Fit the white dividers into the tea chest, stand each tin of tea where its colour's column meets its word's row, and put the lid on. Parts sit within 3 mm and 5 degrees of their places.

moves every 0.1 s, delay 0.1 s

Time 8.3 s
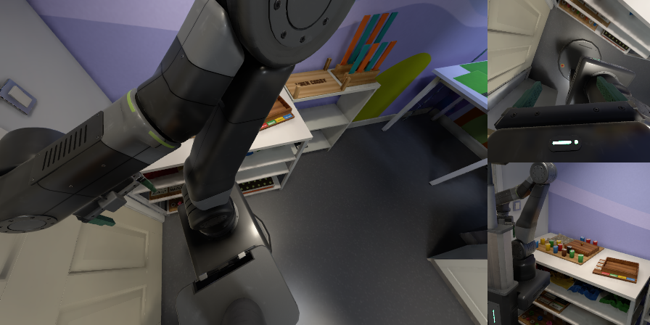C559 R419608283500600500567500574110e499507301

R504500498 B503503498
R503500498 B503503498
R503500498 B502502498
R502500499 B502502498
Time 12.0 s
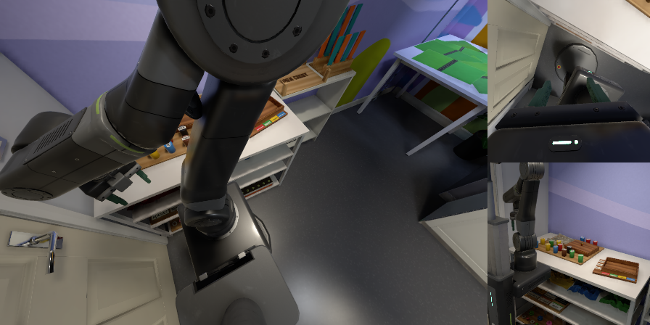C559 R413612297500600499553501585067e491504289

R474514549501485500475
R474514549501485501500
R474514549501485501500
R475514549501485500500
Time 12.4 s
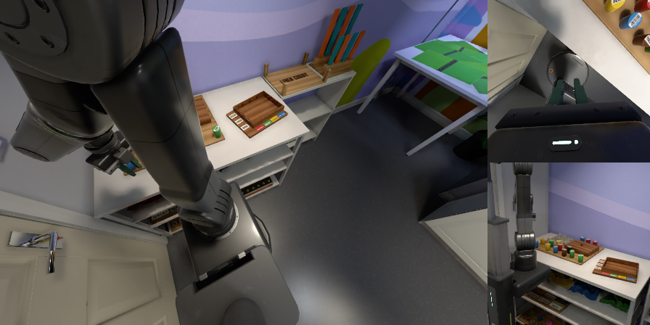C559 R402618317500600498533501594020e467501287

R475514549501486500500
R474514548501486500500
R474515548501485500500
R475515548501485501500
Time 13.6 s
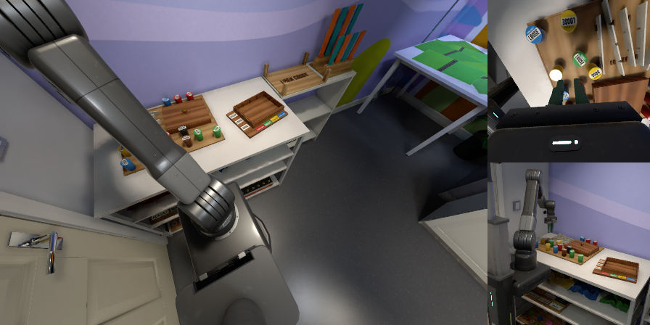C559 R370639378500600499469501595020e417522324

R477521544500486501500
R477523544500486501500
R478524542501486501500
R482525535501487500500
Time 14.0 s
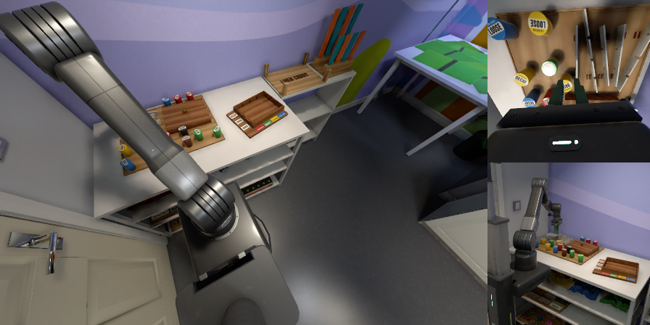C559 R359648397500600499450501587020e406537337

R486525526501490500500
R492520515501494501500
R497513507500497501500
R500505502
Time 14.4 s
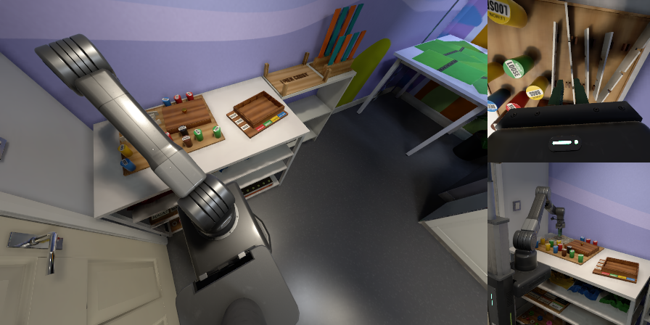C559 R353659409501600500438501578020e400551346

R501502500
hold
hold
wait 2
R502498498
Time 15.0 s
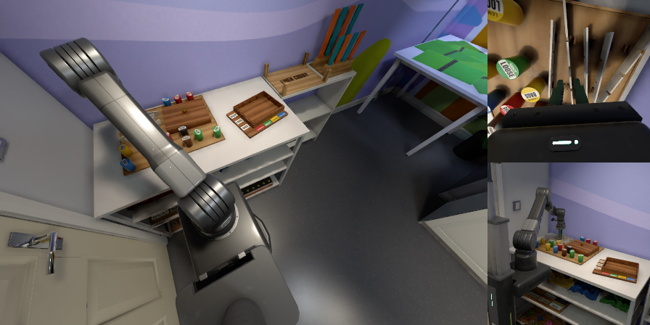C559 R352661410500600499437500578020e399552347

hold
R502498499
hold
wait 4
R499507500
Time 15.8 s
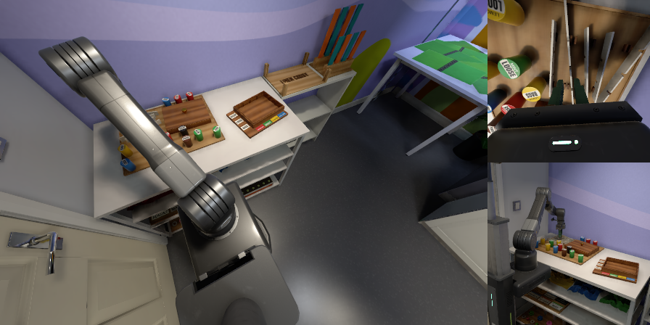C559 R353660409500600499437500578020e400552347

R497515501501501500500
R497522501
R499523500
R501521500
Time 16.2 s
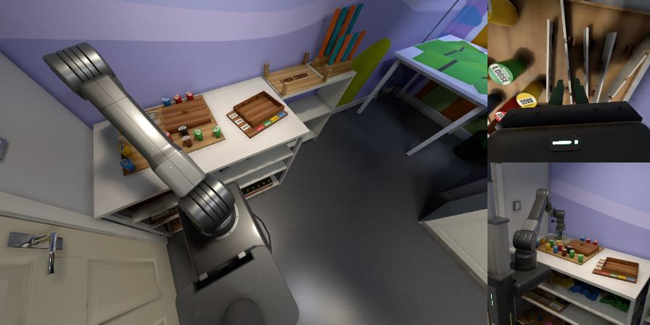C559 R352666410500600500438500578020e398556348

R501516499
R501508500
hold
hold
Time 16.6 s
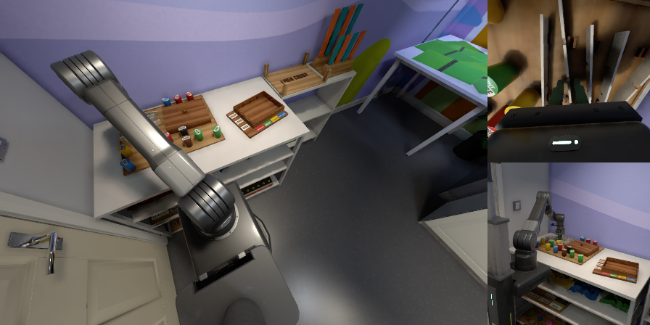C559 R351674410500600500438500578020e396560349

R501499499500500500480
hold
hold
hold
hold
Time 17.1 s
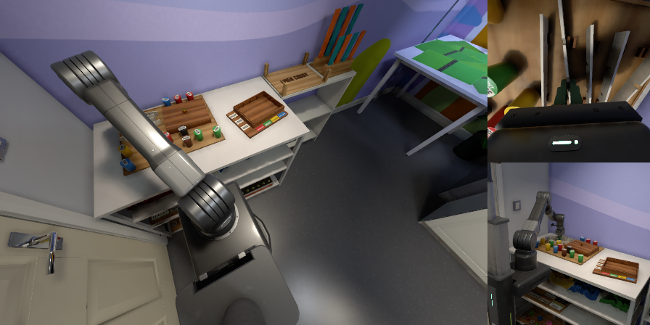C559 R351674410500600500438500578003e396560349

hold
R501491500
R503482500
R510469502
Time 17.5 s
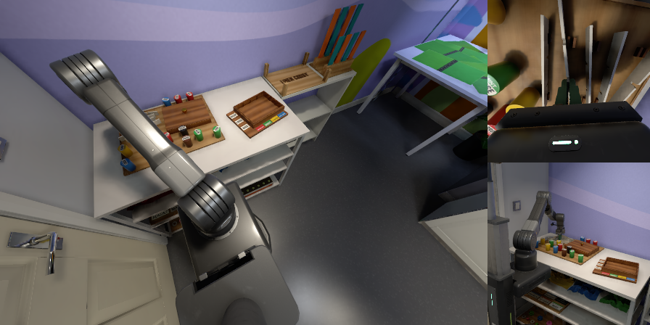C559 R351671410500600500438500578003e396559349

R519461505
R533464509
R545474512499500501500
R552483514
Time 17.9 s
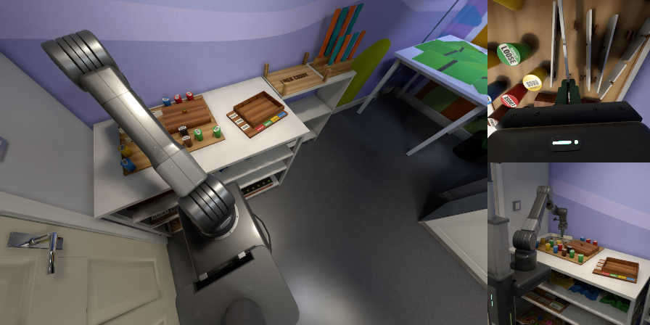C559 R361657413500600500438500578003e403549348

R554489515
R555495515
R555498515
R554498516500500500500
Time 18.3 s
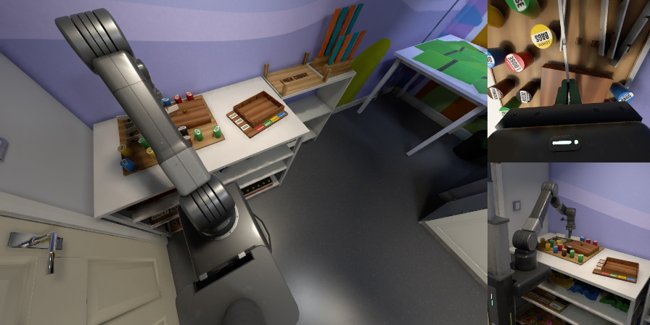C559 R384654420499600499438500578003e416541351

R555499516
R555499515
R555499515500500500500
R555499515
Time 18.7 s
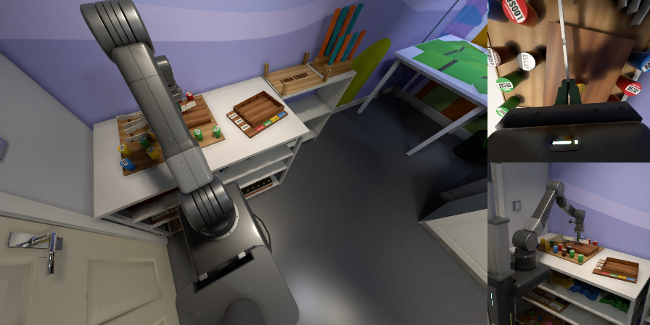C559 R407653427499600499438500578003e427538356

R554499515
R554499515500500500500
R554499515
R554500515499500501500
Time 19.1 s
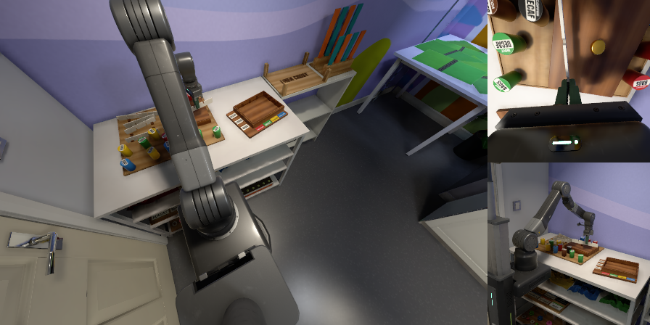C559 R431653434498600499438500578003e439537361

R554500515
R554499515
R554498515
R554499515
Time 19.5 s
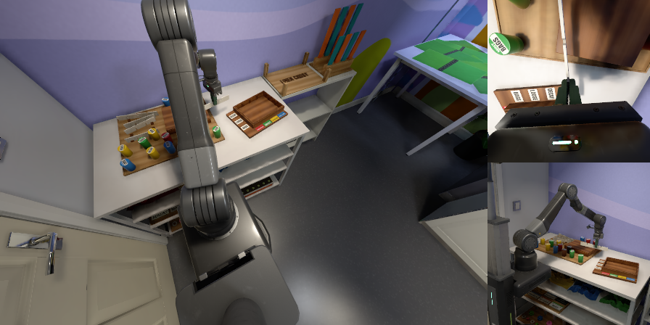C559 R454653441497600498438500578003e451539367

R554500515500500500500
R553499515
R553499515500500500500
R553499515
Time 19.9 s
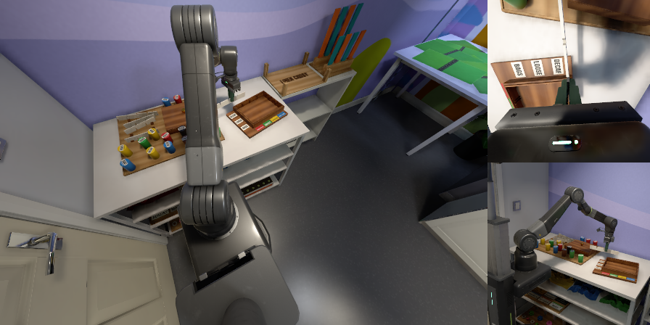C559 R477654448497600498438500578003e463544372

R554499514500500500500
R553499514
R552500514500500500500
R546504513
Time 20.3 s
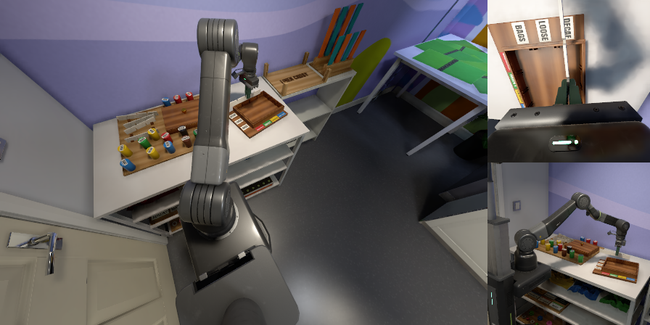C559 R500654455496600497437500578003e476551377

R537509510500500500500
R521512505
R508511502
R501506500
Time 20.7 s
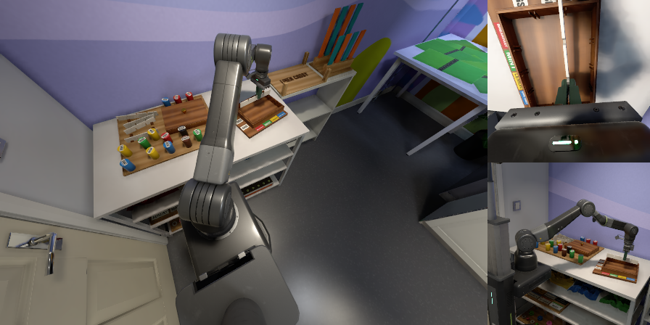C559 R513658459496600497437500578003e484561381

R500501499
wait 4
R499499498
R498499498
hold
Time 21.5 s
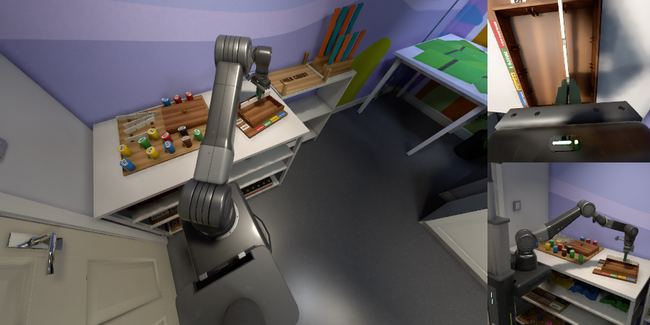C559 R513659459496600497437500578003e485562382

hold
hold
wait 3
R499505499
R499510499
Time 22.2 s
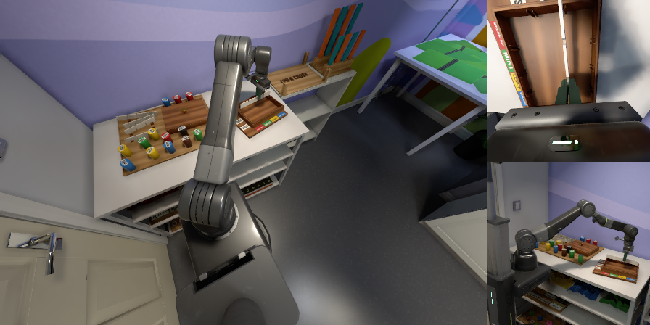C559 R513659459496600497437500578003e484562382

R500510499
R502505500
R502504500502500499500
R500506499503500497500
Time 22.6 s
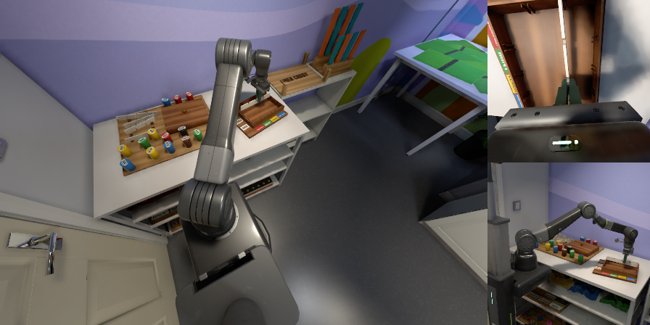C559 R513663459496600497437500578003e485565383

R499510499503500497500
R499512499501500498500
R499512498
R499510498501500499500
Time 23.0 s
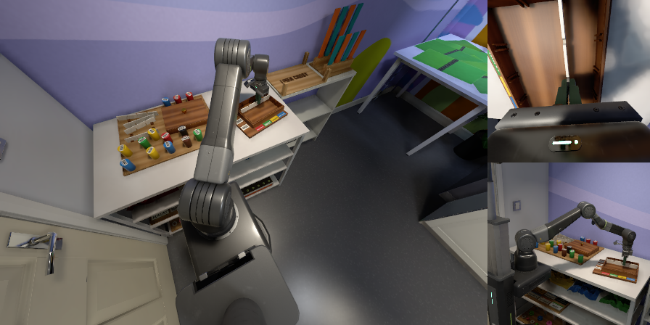C559 R513668459500600500437500578003e484565383

R499508499
R499505499
hold
hold
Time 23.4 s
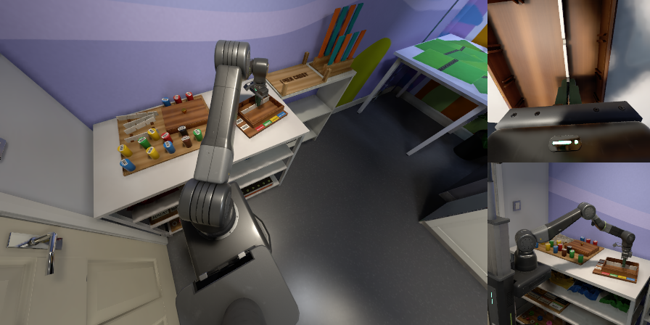C559 R513672459500600500437500578003e484566384

R500499499500500500517
hold
hold
hold
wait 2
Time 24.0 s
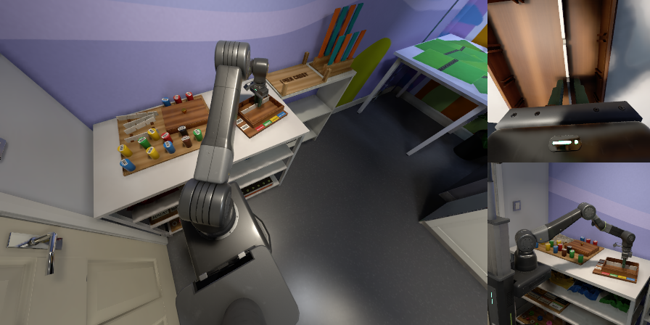C559 R513672459500600500438500578020e484567384

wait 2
R500492498
R498483498
R492472498
R482466497500501500500
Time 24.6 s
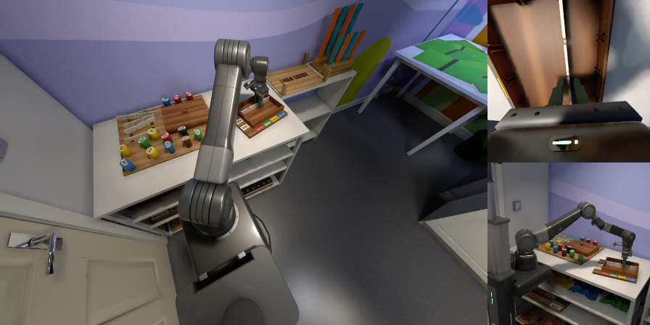C559 R513667459500600500438500578020e483563382

R467470495501503500500
R454480493501504500500
R446490492500504500500
R445495492500504501500
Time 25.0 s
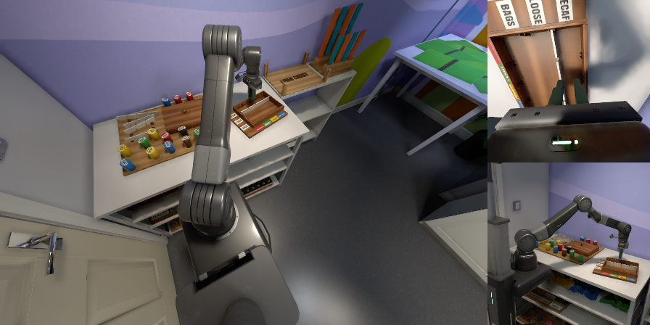C559 R500657458500600501440499580020e476554378

R445498492501504501500
R445498492501504501500
R444499492501504500500
R444499493501504500500
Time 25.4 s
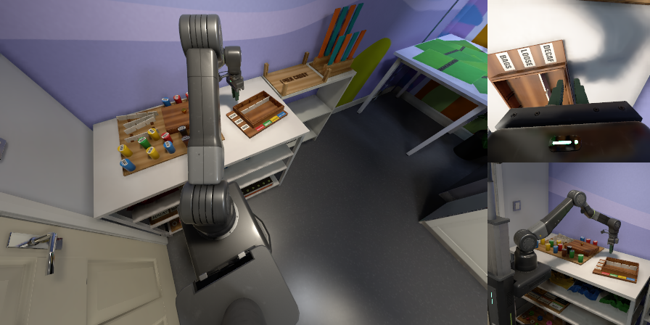C559 R477656455499600502445498584020e464549375

R444499492501504501500
R445499492500504501500
R445499492500504501500
R445499493501504501500
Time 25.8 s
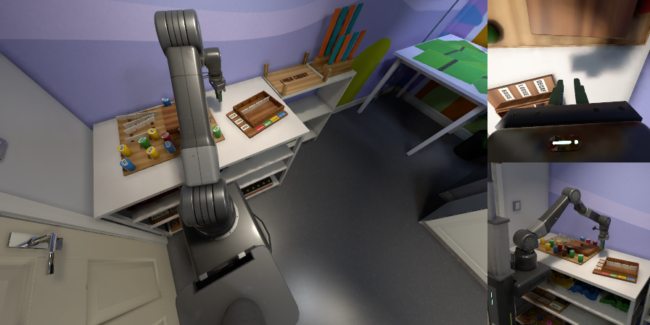C559 R453656452499600503451497587020e451546372

R445499492501504500500
R445499492501504500500
R445499493501504501500
R445499493501504501500
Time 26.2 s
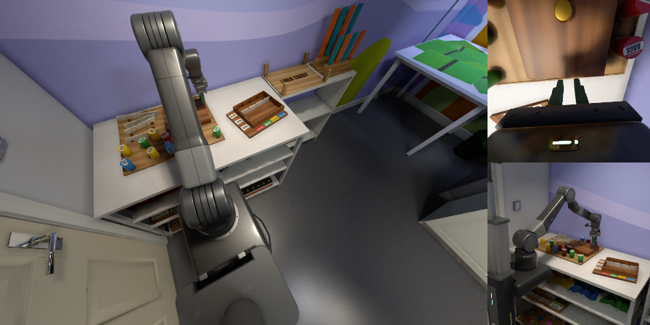C559 R429656448499600504456496590020e439546369

R445499492501504501500
R445499492501504501500
R446499493501504501500
R446500493500504500500
